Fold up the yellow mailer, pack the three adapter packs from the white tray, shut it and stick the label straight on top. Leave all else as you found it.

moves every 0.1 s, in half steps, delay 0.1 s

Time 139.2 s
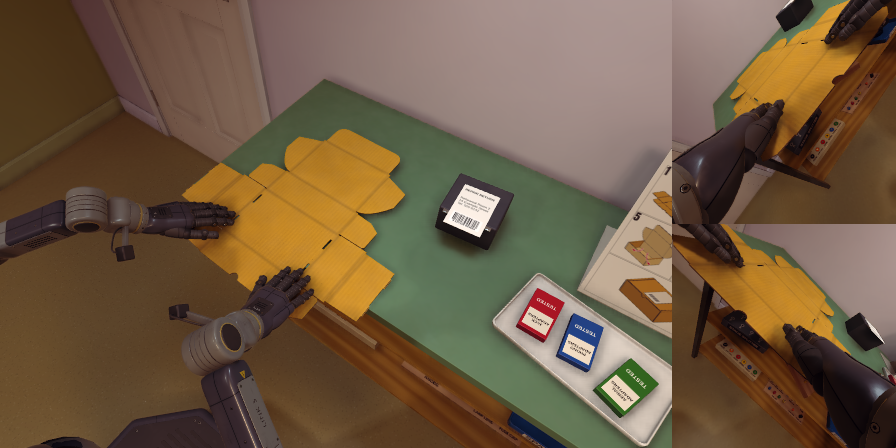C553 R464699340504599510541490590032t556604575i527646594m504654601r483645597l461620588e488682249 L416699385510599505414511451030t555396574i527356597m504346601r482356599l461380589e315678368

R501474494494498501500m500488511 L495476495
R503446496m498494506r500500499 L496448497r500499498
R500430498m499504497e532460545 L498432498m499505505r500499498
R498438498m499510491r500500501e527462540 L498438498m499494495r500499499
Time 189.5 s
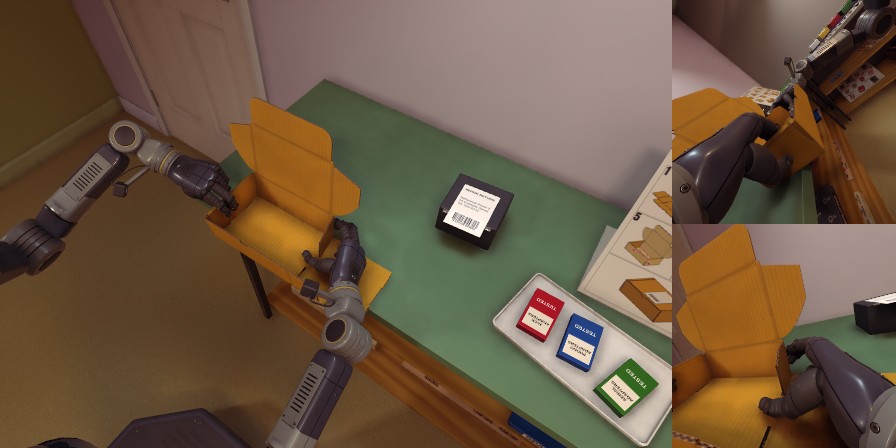C553 R489688379446545571563465570072t526507625i524595625m507593625r491540565l480540559e467700258 L436683397549587492426546549005t515460622i523441624m505440625r490457556l478458551e340682373

L511510493518500527500
L511514493517500525500
L511520493511500520500
L509524493506500515500
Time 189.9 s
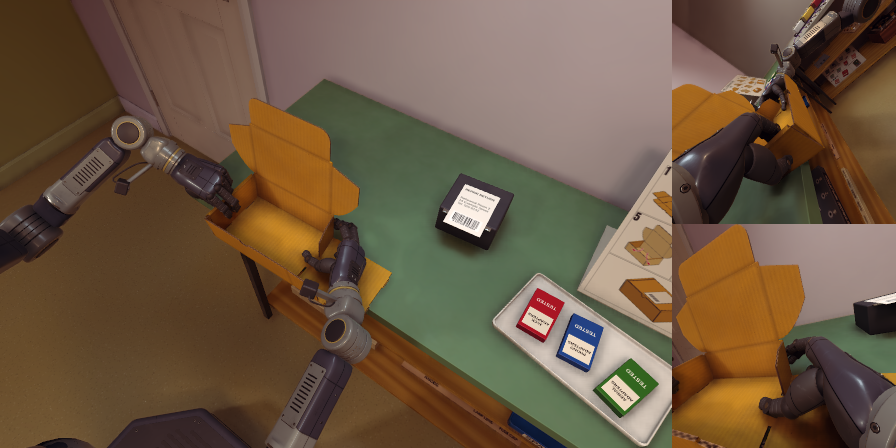C553 R489688379446545571563465570071t526508625i524595625m507593625r491540565l480540559e467699258 L436683397535594504420528553004t515459621i523441624m505440625r490458554l478458551e341675378

Lt504471484i498513494
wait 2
Lt502484493i499506498m501509496r500499501
Lt500499500i500500501m500501500r500500501
Lt500501500i500498500m499499500r499500500
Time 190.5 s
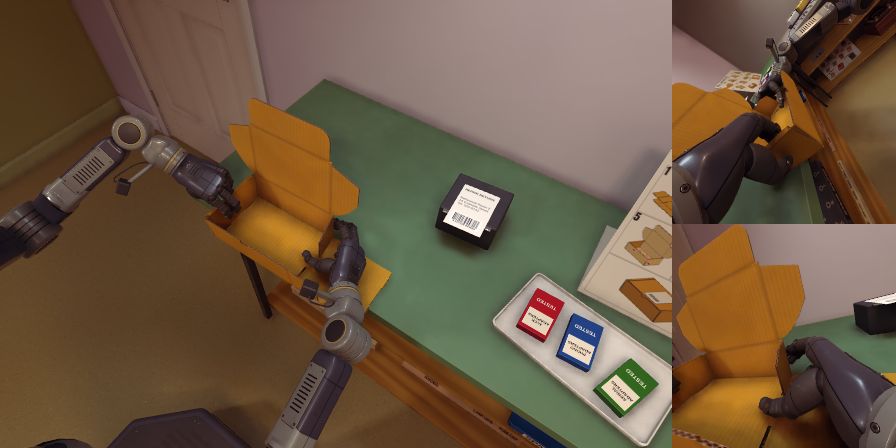C553 R489688378446545571563465570071t526508625i524595625m507593625r491540565l480540559e467700258 L437683397531595507419523553005t516460622i523441624m505440625r490458553l478458550e341674379

Lt500502500i500497500m499497500r499500500
Lt500503500i500496500m500496500r500500501
Lt500510500i500491501m500492500r500500503l500501501
Lt499520501i500485501m501487500r500501509l501502505
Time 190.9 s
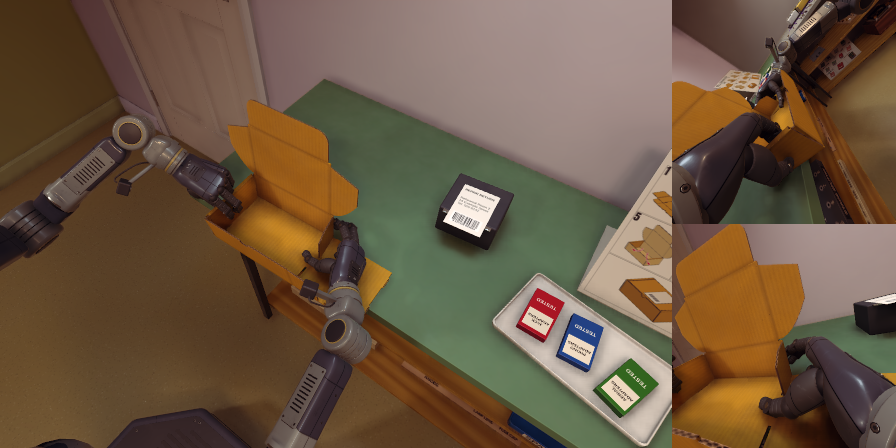C553 R489688378446545571562464570071t526508625i524595625m507593625r491540565l480540559e467700258 L437683397531595507419523553013t516464622i523437624m504436625r490459552l478458550e341674379

Lt499518502i500489501r499500513l501501504
Lt500510501r499500513l501502504
Lt500503501m501498501r499496513l501501504
Lr499497511l500501504
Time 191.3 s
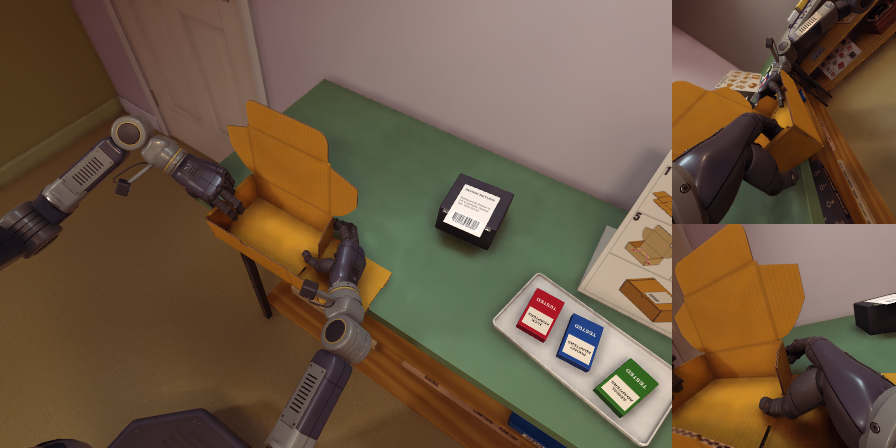C553 R489688378446545571562464570071t526508625i524594625m507593625r491540565l480540559e467700258 L437683397531595507419523553043t515482624i523425625m505425625r490461561l478460555e341674379

Lr499497511
L507512497499504508500
L510492499i500499500r500498509l501500501
L510466501499504508500
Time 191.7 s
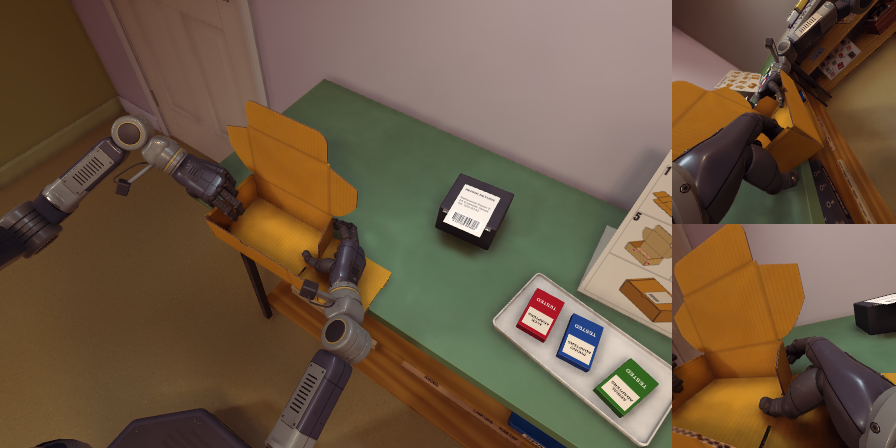C553 R489688378446545571562464570071t526508625i524594625m507593625r491540565l480540559e467700258 L437683397530595507419522554044t515483624i523425625m506424626r489459569l478461559e342673380

L506440501499504508500r500498505
Rt489493500 L508434497501500510500r500501497
L517446492502496514500r500502495e527442526
L534464487499490518500r500502494e537444521
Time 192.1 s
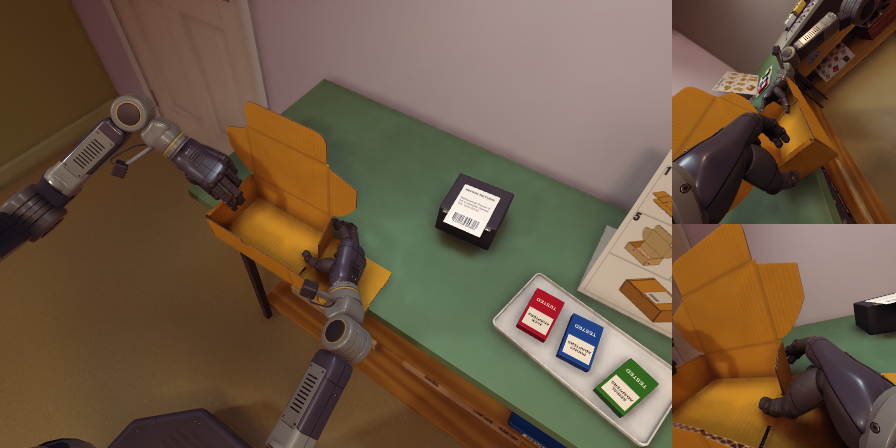C553 R489688378446545571562465570070t526508625i524593625m507593625r491540565l480540559e467700258 L439672397525597506418518555044t515483624i523424625m506424626r490458574l479461560e346665384

L553484479499484522500r500500496e554448516
L566510477497480524500r500500498e566460507
L570536478493478523500r500500498e567476497
L557556484493482517500
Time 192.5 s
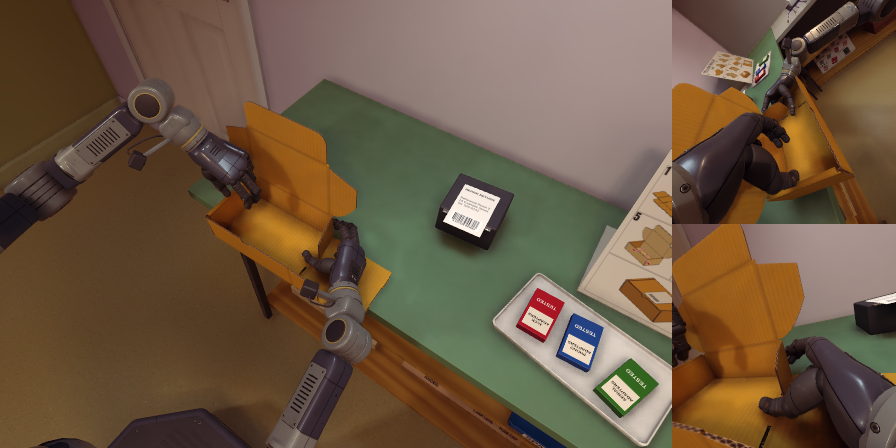C553 R489688378446545571562465570070t526508625i524593625m507593625r491540565l480540559e467700258 L450670392506600506410503544044t515483624i523424625m506424626r490459568l479461560e361653388

L529568492497490510500r500500498
L508570499
L502564500
L500554500
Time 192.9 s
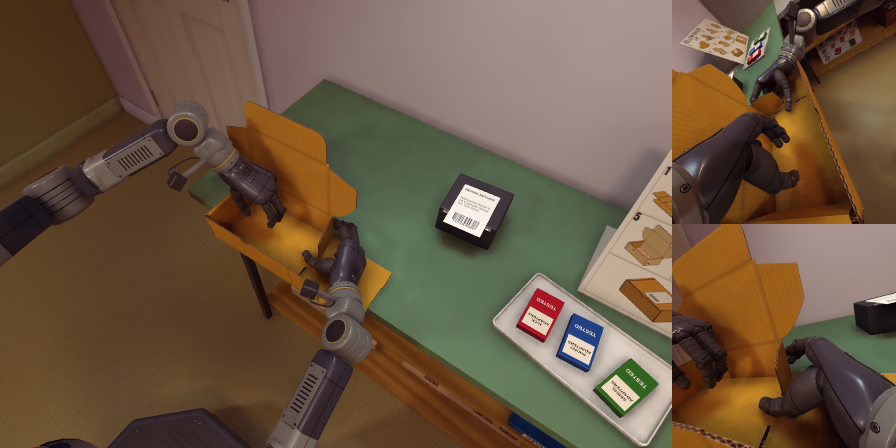C553 R489688378446545571562465570070t526508625i524593625m507593625r491540565l480540559e467700258 L456682390499600504407497538044t515483624i523424625m506424626r490459566l479461560e364657386

L500544502
L500530502
Lm500498500
Li501498501
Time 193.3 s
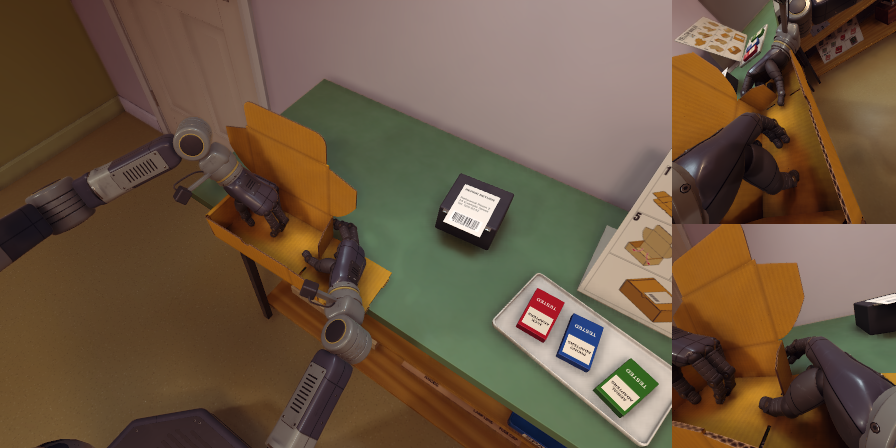C553 R489688378446545571562464570070t526508625i524593625m507593625r491540565l480540559e467700258 L456689390501600504407499538043t515483624i523425625m506425625r490459566l479461560e363662384

hold
Lm500498500
R487522506499496504500t491491500i500499501
R487502504499494504500t490489500i500502501m500503500r499500501 Li501497501
R492488503497494504500t490486500i500505501m500506500l499499501 Lm500501500
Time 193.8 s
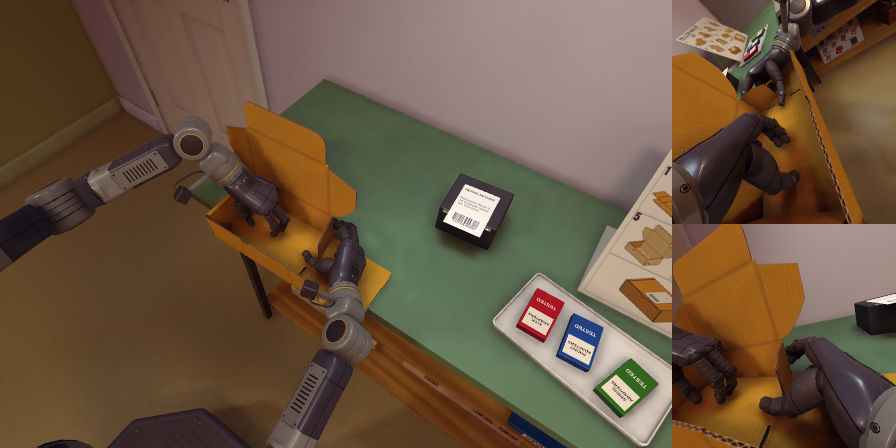C553 R488688378445545570562465571073t524507626i524595625m507593625r490540565l479540559e467699259 L457689390501600503407500538045t515483624i524425625m506423625r490459566l479461560e363662384

R502480498495494503500t491487499i500505500m500507500r500500501 Li500496501
R520480487490490501500t493490498i500503500
R542486472483484493500e557460498 Lt499499500
R544492460476478484500t499499500e566450493 Lt499499500i500495502
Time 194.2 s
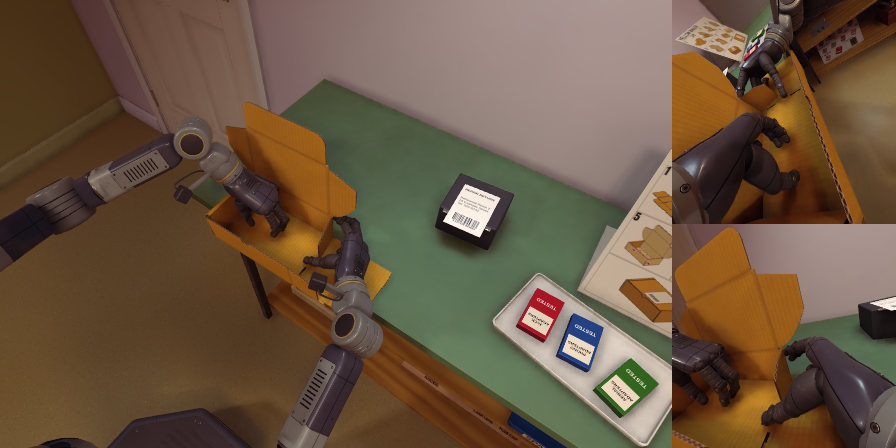C553 R491684376441549564557470576092t515493624i524601626m507600626r490540566l479539560e472697259 L457689390501600503407500538044t515483624i524425625m506424625r490459566l479461560e363662384

R527498451471474476500e562450491
R509504449470470469500t501501500
R499508451469466463500 Lt499498500i500494501
R491504462474462458500 Li500493501
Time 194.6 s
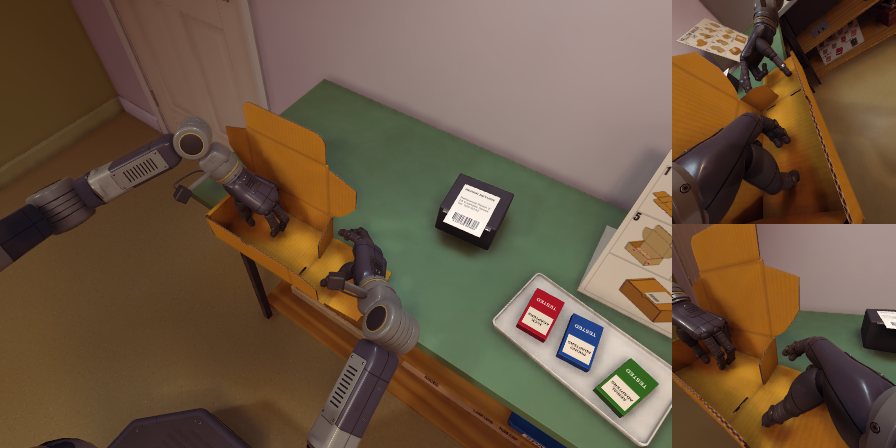C553 R496685365442571539535478591092t515493625i524601626m507600625r490540566l479539560e484687257 L457689390502600503407500538043t515483624i524426626m506424625r490459566l479461560e362662384

R484498482482460457500
R476494499490462456500 Li500493501
R466494509498468455500 Li500492501
R458498524506478460500e508486513
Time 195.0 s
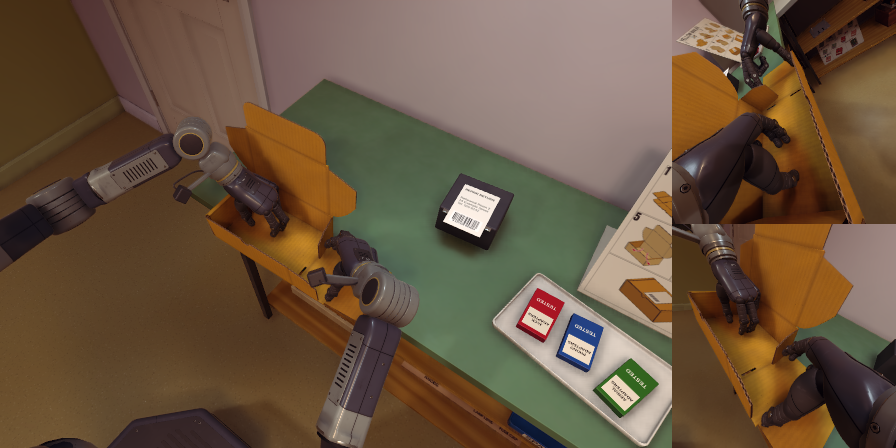C553 R493685360462591516501483599092t515493624i523601626m507600625r490540566l479539560e493677260 L456689390501600503407500538043t515483624i524425625m506424625r490459566l479461560e362662384

R458502538510490469500e500498514
R465504548511496479500e495504521 Li500492501
R477504549509500491500e496500528
R488504539 Li500491501
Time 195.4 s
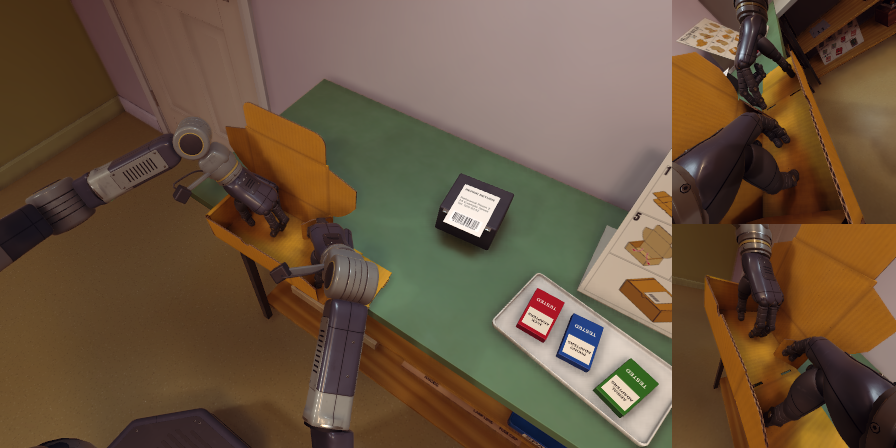C553 R486685369480596520490477597092t515493624i523600626m506599626r490540566l479539560e493676263 L456689390501600503407500538043t515482624i524425626m506424625r490459566l479461560e362662384

R495504518502500498500
R510500489498494500500m500502499
R526498459491482505500 Lt499500500
R542496433491478507500 Li500491500
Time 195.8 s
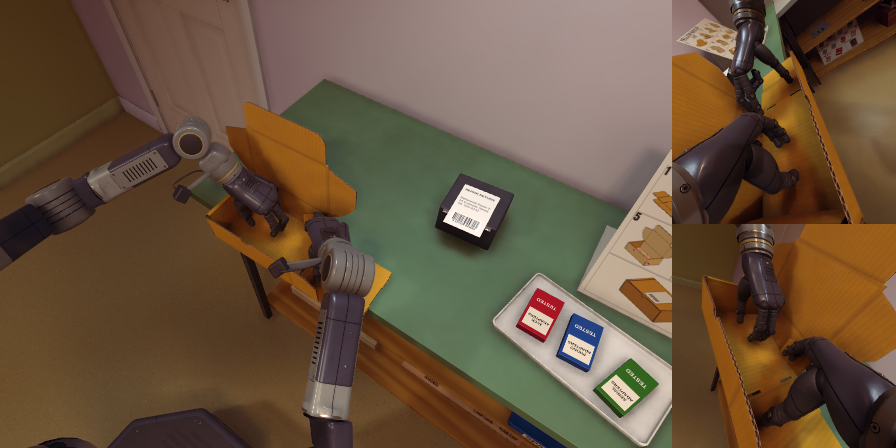C553 R487685368479596518484479596092t515493624i523601626m507600625r490540566l479539560e494674265 L456689390502600503407500538043t515482624i524425626m506424625r490459566l479461560e362662384

R550498416495486503500m499501500 Lt500501500
R549502412500498502500e497512437 Li500490500
R540504415504508503500m500499500e486522429
R521508410506516503500 Li500490501
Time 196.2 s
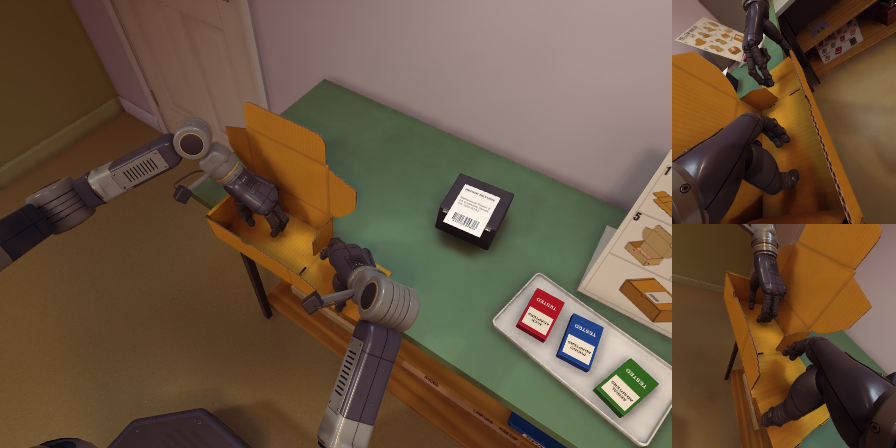C553 R497685350476596517482478596093t515493624i523601626m506601625r490540566l479539560e493677252 L456689390501600503408499538043t515482624i524424625m506424625r490459566l479461560e363662384

R496510398508524501500
R478510400508530501500 Li500490502
R471506417508530501500
R462506444506524501500e419548460
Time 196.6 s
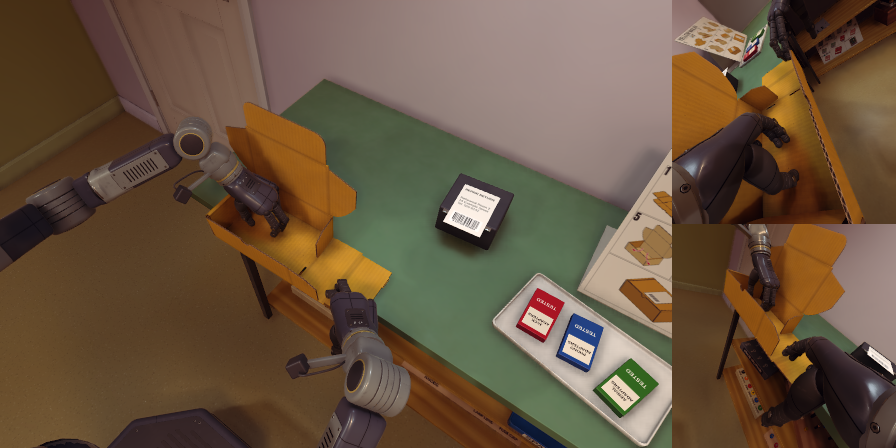C553 R495687331479594527499472596092t515493624i523601626m506600625r490540566l479539560e481688238 L456689390501600503408500538043t515482624i523425625m506424625r490459566l479461560e363662384

R447506472504520501500
R440506497502514500500
R439504520502508500500 Lt500501501i501489501
R453504530502504500500 Lt500502501
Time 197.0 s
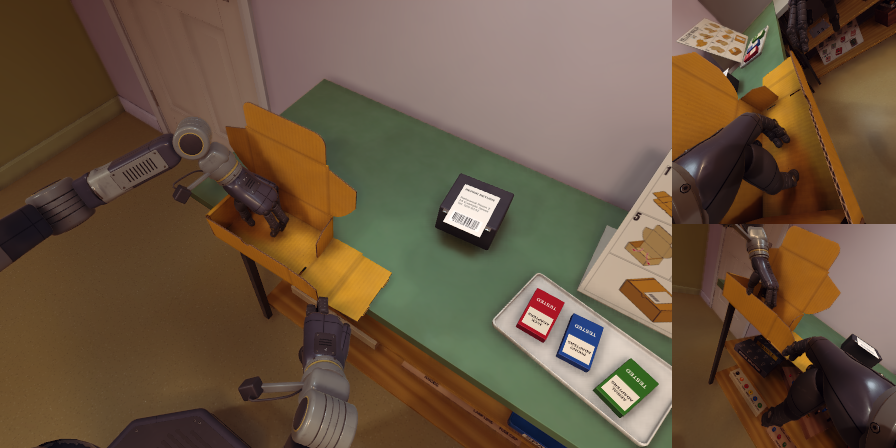C553 R482688327484593533513468594092t515493624i523601626m506600625r490540566l479539560e461699235 L456689390502600503408500538043t515482624i524424625m506424625r490459566l479461560e362662384

R475506531 Li501489501
R505506533500498500500
R535508541500494500500 Li500489501
R548508549500490500500 Lt500503500
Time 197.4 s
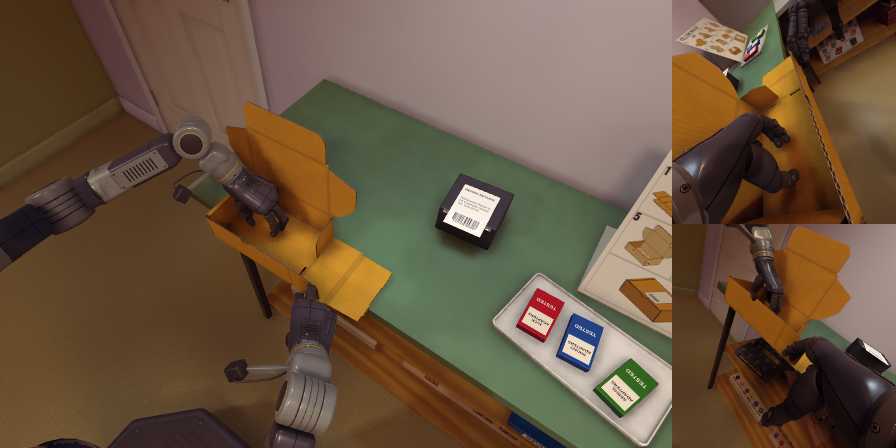C553 R481689334484593534512468594092t515493624i523601626m506600625r490540566l479539560e462699237 L456689391501600503407500538043t515481625i524424625m506424625r490459566l479461560e363662384

R542506559498486500500e573460525
R527502563496486499500m500501501e570460532 Lt500503500i500488501
R512500560496490501500m499502501e553466538 Lt500503500
R488500555496496501500i500501499m500501500e535478537
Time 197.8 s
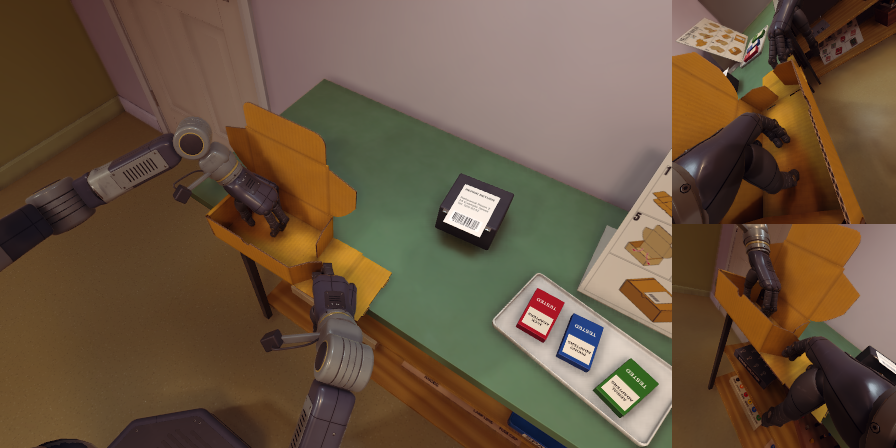C553 R488690346481594530503470595092t515493624i524599626m507600625r490540566l479539560e478691243 L456689390501600503408500538043t515482625i524425625m506424625r490459566l479461560e363662384

R465500548496500499500 Lt500503500
R448498537494500499500i500502499
R442496524494500499500i501503499 Li500487500
R444496508496500499500 Lt500503500
